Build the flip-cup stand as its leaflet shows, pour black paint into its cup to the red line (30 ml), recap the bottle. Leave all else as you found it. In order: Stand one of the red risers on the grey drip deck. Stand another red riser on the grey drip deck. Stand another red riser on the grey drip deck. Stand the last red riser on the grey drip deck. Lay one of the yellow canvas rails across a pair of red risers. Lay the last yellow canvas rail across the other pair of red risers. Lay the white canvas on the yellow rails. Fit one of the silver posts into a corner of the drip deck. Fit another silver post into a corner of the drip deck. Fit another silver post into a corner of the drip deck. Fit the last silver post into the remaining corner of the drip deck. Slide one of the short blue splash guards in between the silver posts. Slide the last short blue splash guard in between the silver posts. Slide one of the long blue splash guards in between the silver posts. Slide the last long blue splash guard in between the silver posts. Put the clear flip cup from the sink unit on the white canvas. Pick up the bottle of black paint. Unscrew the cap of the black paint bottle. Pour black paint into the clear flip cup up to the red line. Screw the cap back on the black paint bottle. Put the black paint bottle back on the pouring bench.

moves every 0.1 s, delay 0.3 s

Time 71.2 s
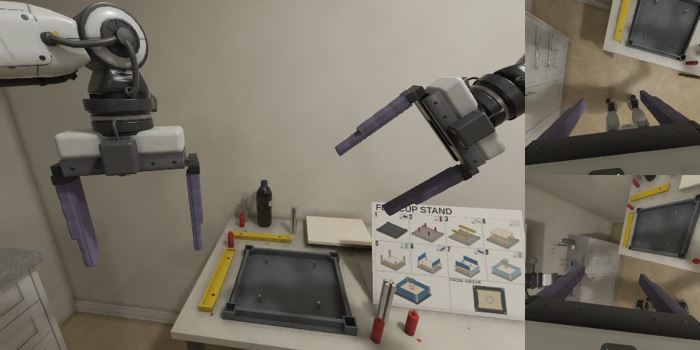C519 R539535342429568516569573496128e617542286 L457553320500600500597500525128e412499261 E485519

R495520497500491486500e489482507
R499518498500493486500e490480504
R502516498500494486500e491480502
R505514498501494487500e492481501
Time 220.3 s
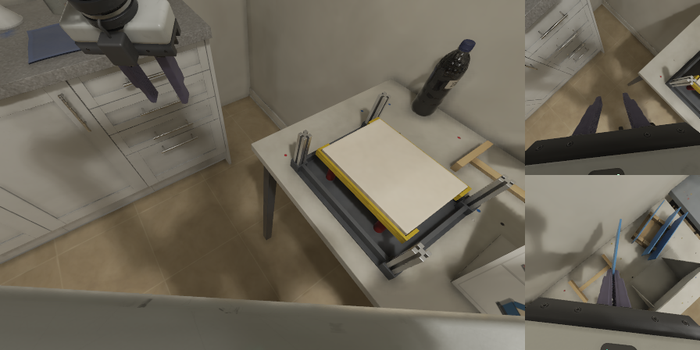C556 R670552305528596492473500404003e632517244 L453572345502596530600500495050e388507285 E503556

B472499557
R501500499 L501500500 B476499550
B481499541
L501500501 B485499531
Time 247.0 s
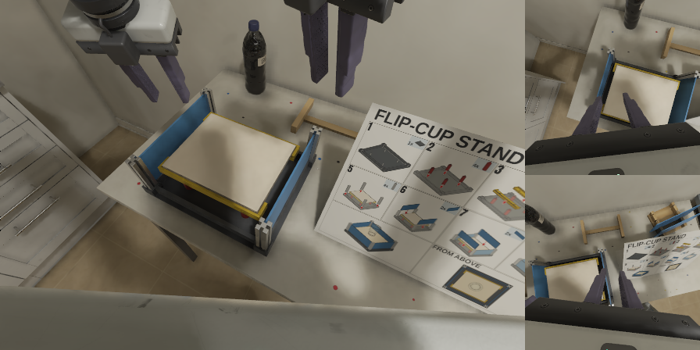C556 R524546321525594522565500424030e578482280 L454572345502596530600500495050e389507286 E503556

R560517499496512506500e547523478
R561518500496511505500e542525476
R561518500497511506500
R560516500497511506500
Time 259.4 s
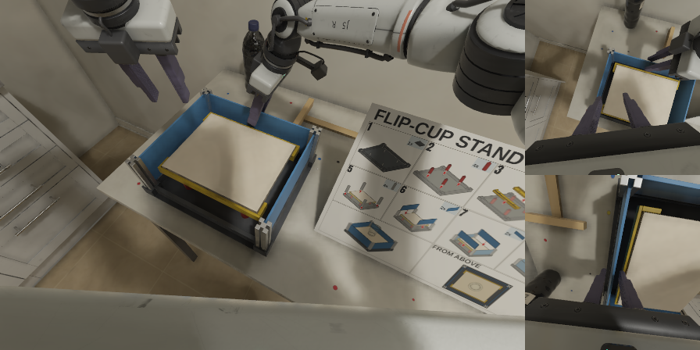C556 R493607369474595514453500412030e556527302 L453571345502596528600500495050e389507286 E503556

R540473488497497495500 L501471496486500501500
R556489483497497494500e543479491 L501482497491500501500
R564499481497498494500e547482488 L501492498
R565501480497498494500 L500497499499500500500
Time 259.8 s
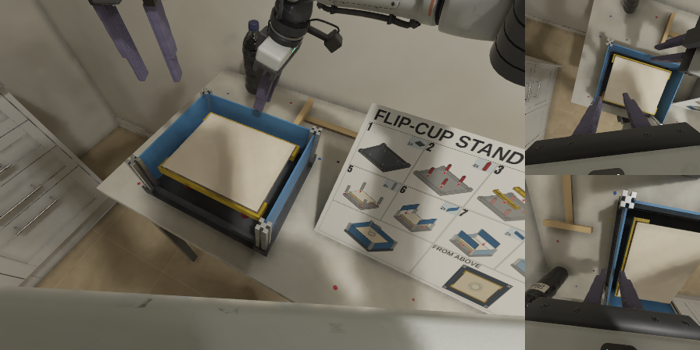C556 R500593368477597512455501411030e560519301 L453558343501600506600500495050e396502290 E503556

R565502480496497494500
R565503480496497494500
R565504480496497493500
R565503480497497493500e534495480
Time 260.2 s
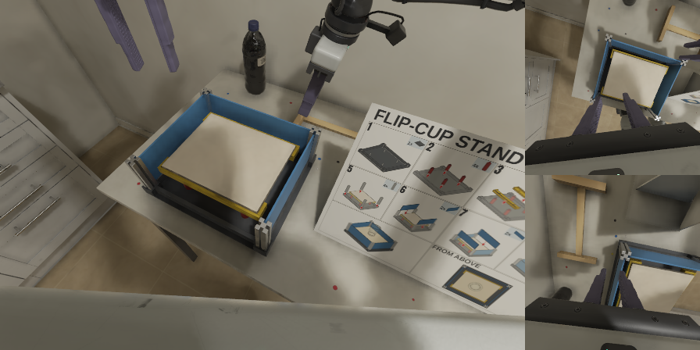C556 R527592359485599508458501409030e580511296 L454555343500600500600500495050e400501291 E503556

R565502481497497493500e531495479
R565503481497497493500e530498478
R565503480497497493500e528500478
R565502480497497493500e529505476
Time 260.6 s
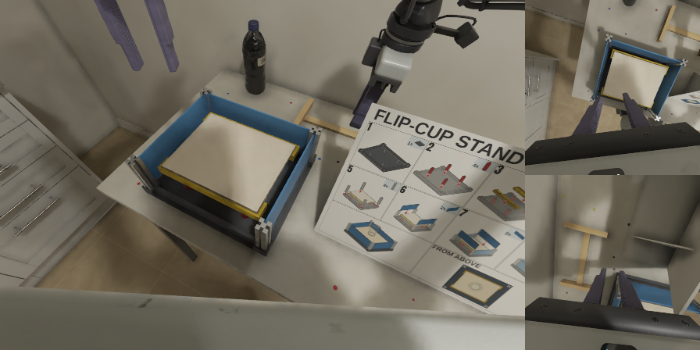C556 R556593351494600503463501407030e597509288 L454555343500600500600500495050e400501291 E503556

R563502479497498493500e529511475
R563503477497498493500
R562503475497497493500e526512471
R561502473497497493500
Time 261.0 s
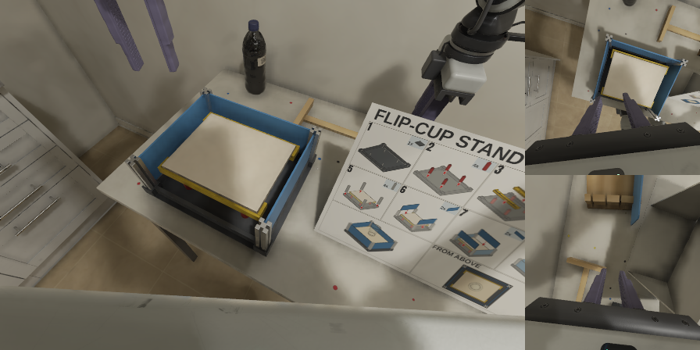C556 R584594342504600500467501406030e611510277 L454555343500600500600500495050e400501291 E503556

R561503471498497493500 L500500500
R560503471498497493500e521514466
R560503470497498493500e518516467
R558503470498498493500e515513467
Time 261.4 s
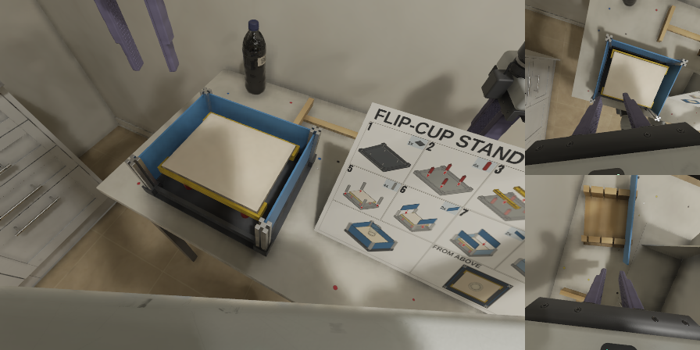C556 R611595330514599496471501404030e622515264 L454555343500600500600500495050e400501291 E503556

R551503473498498493500
R542502477498498494500
R530501485499498496500
R518501492
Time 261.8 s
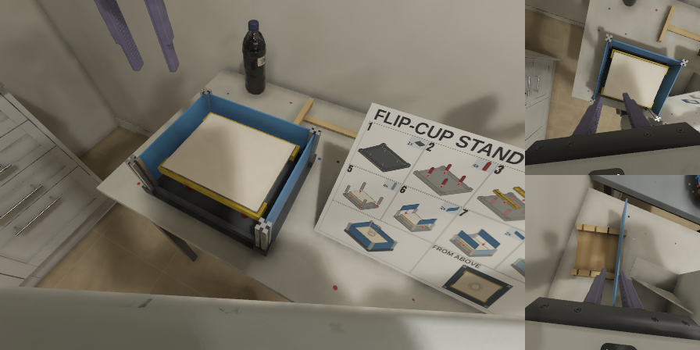C556 R637596317523597495475501403030e631521248 L454555343500600500600500495050e400501291 E503556

R508500497
hold
R500499500500500499500
hold
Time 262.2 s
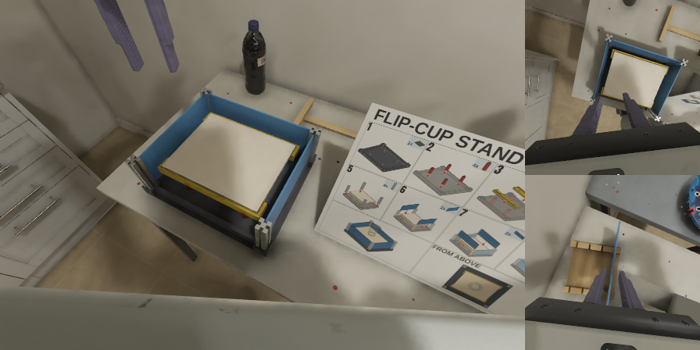C556 R649597311528596494477500403030e633524241 L454555343500600500600500495050e400501291 E503556

hold
hold
R500511500499500500500
R501522499
R501529499
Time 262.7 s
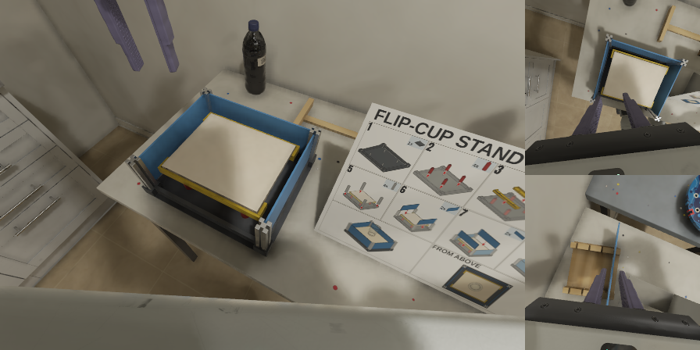C556 R649597311528596494477501403030e633524240 L454555343500600500600500495050e400501291 E503556

R501529500
R500524500
R500517500
R500508500
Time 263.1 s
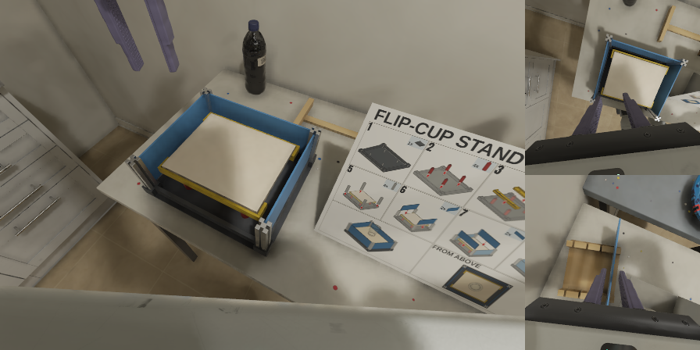C556 R649605311528596493477500403030e633526242 L454555343500600500600500495050e400501291 E503556

R500502500500501500500
hold
R500500500500500500470
R500500500
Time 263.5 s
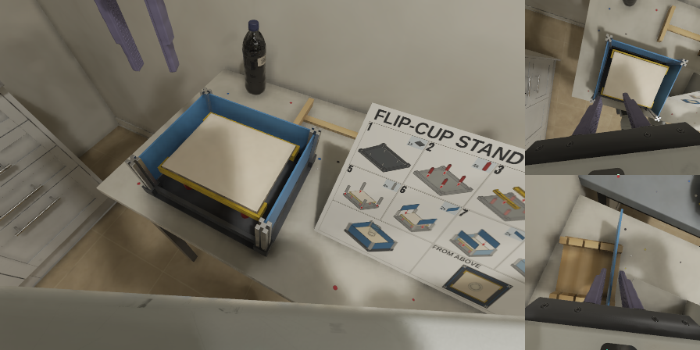C556 R649612311529596493477500403030e633527243 L454555343500600500600500495050e400501291 E503556

hold
hold
hold
hold
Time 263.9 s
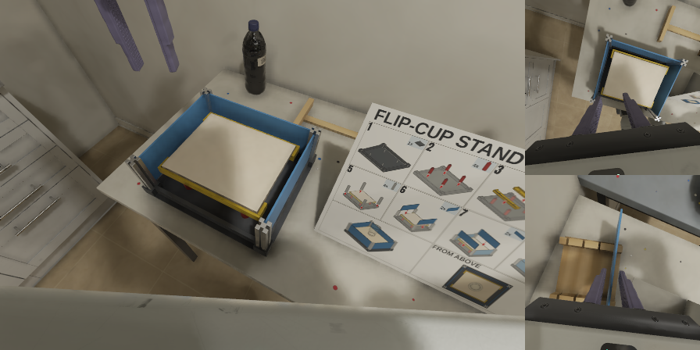C556 R649612311529596493476500403027e633527244 L454555343500600500600500495050e400501291 E503556

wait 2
R500489500 L501500509
R500475500 L501500520
R500460500 L502500531
R500448500 L502500540
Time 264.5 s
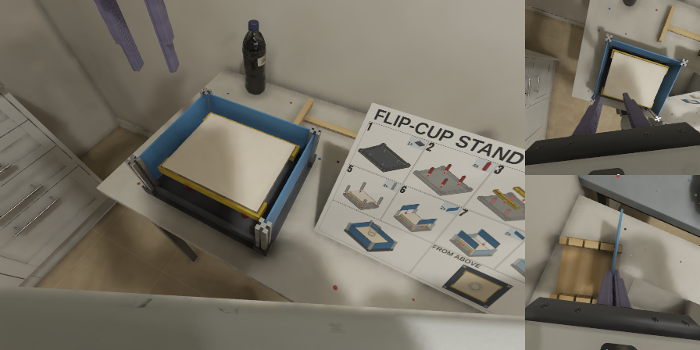C556 R649612311529596493476500403003e633527244 L454555343500600500600500495050e400501291 E503556

R499440500 L502501541
R499436500 L502501536
R500434500 L501500526501500501500
R500433500 L501500516
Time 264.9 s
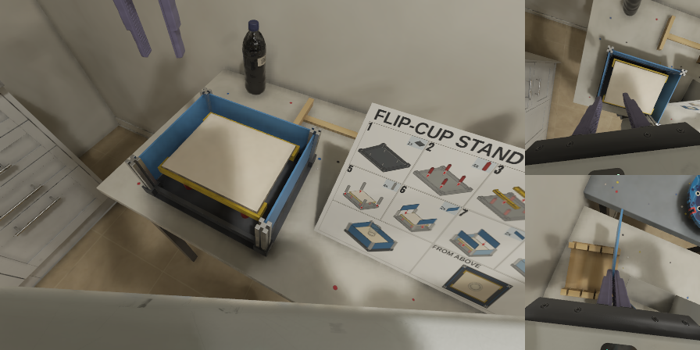C556 R649596311528596493477500403003e633525241 L454555355500600499600500495050e409502297 E503556

R500433500 L500500508
R498434500e491473512
R493436500e486460509
R486438500500498499500e482451504
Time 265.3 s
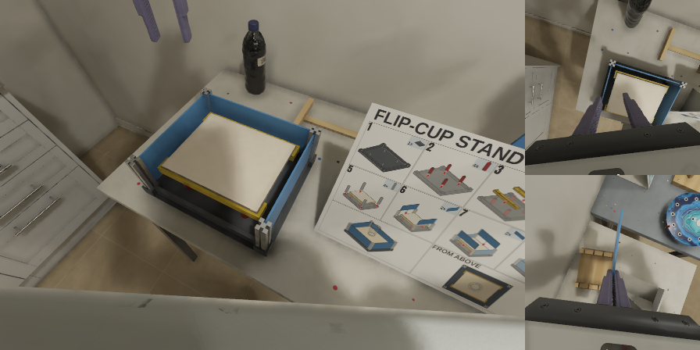C556 R649567311528596493476500403003e632519242 L455555367500600499600500495050e422504302 E503556

R471447500500488499500e483457496 L500499500
R455461501500477499500e488469491
R444479501500471500500e494483491
R437493501499469500500e497492495
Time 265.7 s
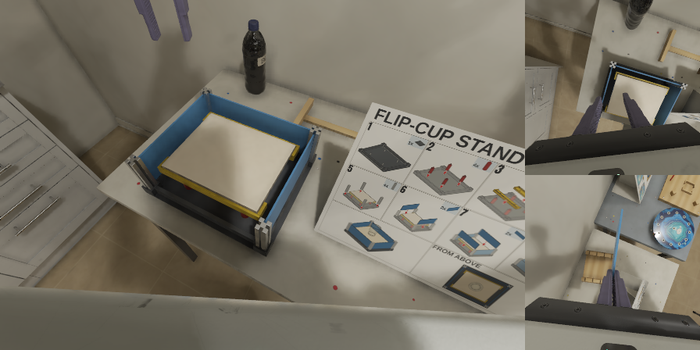C556 R646539311528596493478500403003e626503246 L455555368500600500600500495050e423504302 E503556

R433500502499469501500e497495499
R432502502499470501500e495494503
R431503501500470501500e493492506
R431503501500469502500e491490508
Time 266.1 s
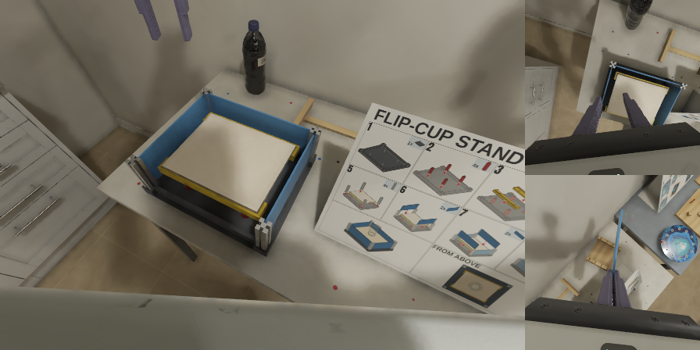C556 R623528311531595505518500402003e623494242 L455555368500600500600500495050e423504302 E503556

R431503501499469502500e488487511
R431503502499469501500e485486514
R430503502500469501500e483487516
R430503501500469502500e481487518
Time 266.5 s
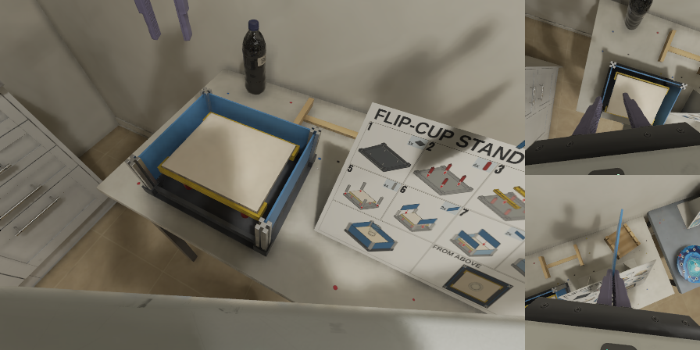C556 R593528312525595518560499420003e620490244 L455555368500600500600500495050e423504302 E503556

R430503500500469502500e479487520
R429503500500469501500e476488523
R429502500500469501500e472490524
R429502499499470502500e470492525
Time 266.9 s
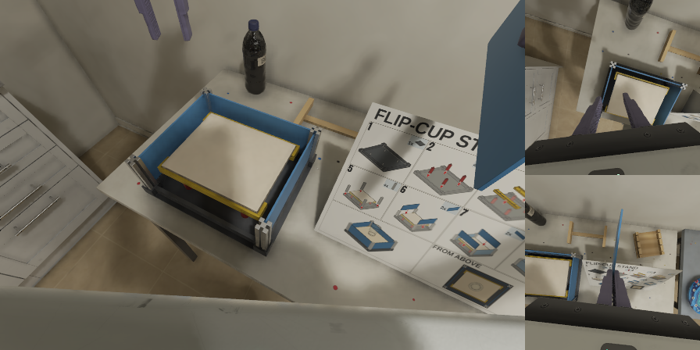C556 R563529312515595526589498455003e612483251 L455555368500600500600500495050e423504302 E503556

R429502499499470502500e468494526
R429503499500469502500e466496527
R429502499500469502500e464499527
R429502498500469502500e460502527
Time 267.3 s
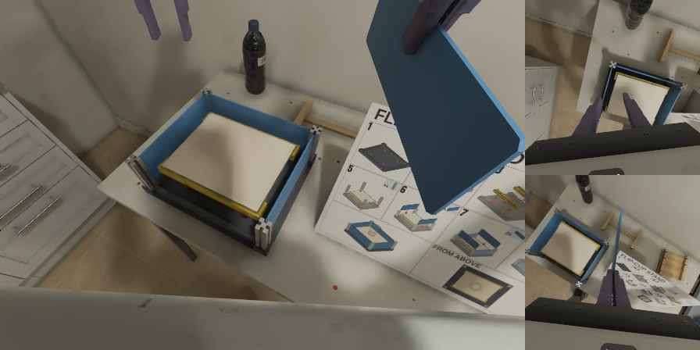C556 R533530312502596529600498499003e599477261 L455555368500600500600500495050e423504302 E503556

R430502498500469501500e457505526
R430503498500469502500e455508525
R431507497500467502500e455513525 L500500500
R434515497500467502500e456519524
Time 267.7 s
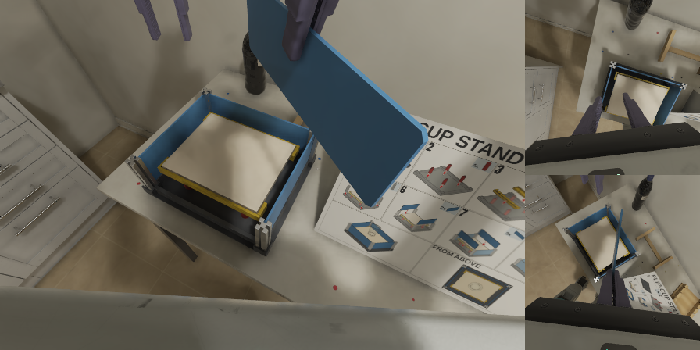C556 R503531311489596526590499543003e582476273 L455555368500600500600500495050e423504302 E503556

R445531498500474502500e463522522
R458546499500484502500e473524519
R475557500500492502500e486524517
R489562500
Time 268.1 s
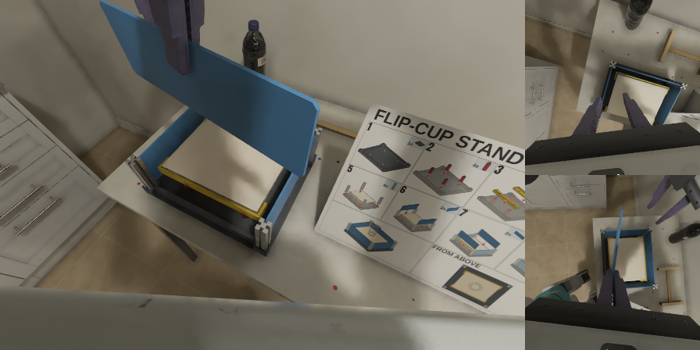C556 R474535310478596517559499580003e561481283 L455555368500600500600500495050e423504302 E503556

R497558500
R500549499
R500533499
R500519499
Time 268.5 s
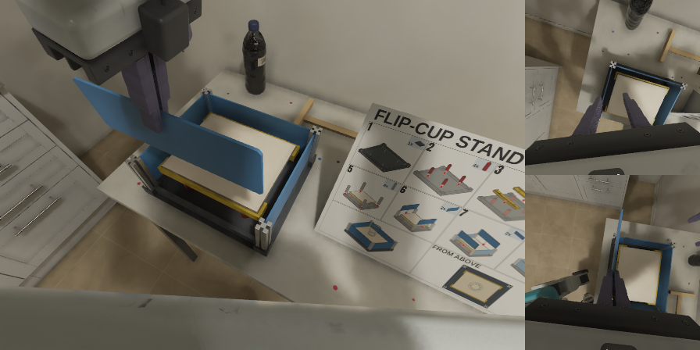C556 R462558309475596514546499589003e553491290 L455555368500600500600500495050e423504302 E503556

R500509500
R500503500
hold
hold
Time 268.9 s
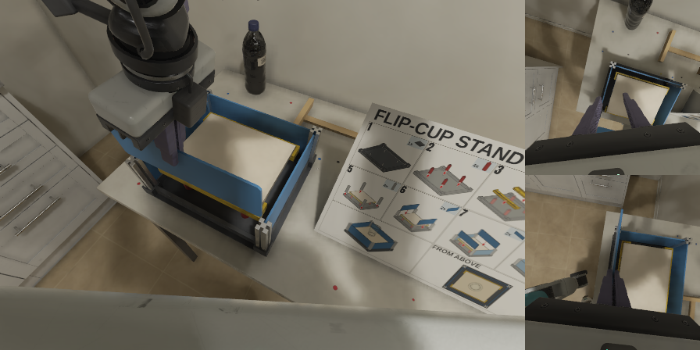C556 R462574309474596513546500589003e553497294 L455555368500600500600500495050e423504302 E503556

hold
R500501500
R500503501
R499505501
R499505501
R499505501e498498499
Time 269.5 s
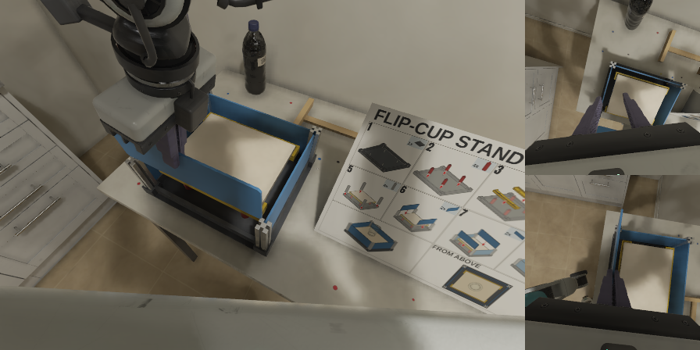C556 R462575309474596514546500589003e553498294 L455555368500600500600500495050e423504302 E503556

R499505501e498498499
R499505501501500500500e499501500
R500506500
R500506500
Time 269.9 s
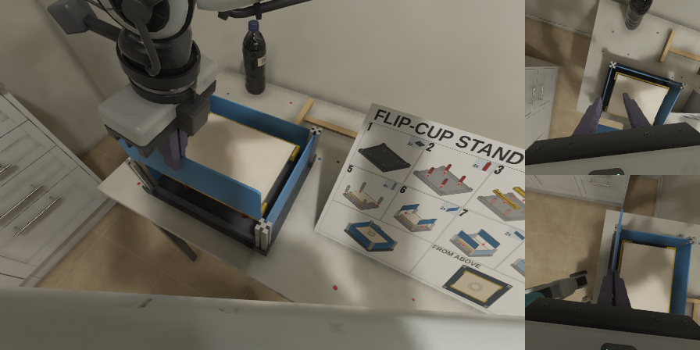C556 R461577310474596513546500589003e552498294 L455555368500600500600500495050e423504302 E503556

R499505501
R499505501
R500505500
R500505500
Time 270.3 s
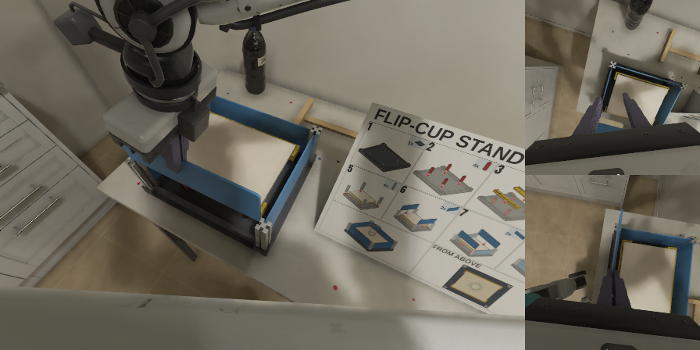C556 R461580310474596514546499589003e552499294 L455555368500600500600500495050e423504302 E503556

R500506500
R500506500
R500505500
R500505500
